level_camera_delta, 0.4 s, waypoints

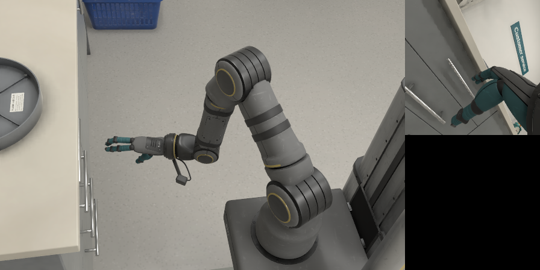R -145 1068 768, -68 70 20, -72 -69 -7, 81, tips 13 -10 103, 18 86 105, 3 88 106. Camera 1252, 4 79 62, 100 -5 0

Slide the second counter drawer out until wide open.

R497605515497495498500t500500500i500503499m500502499
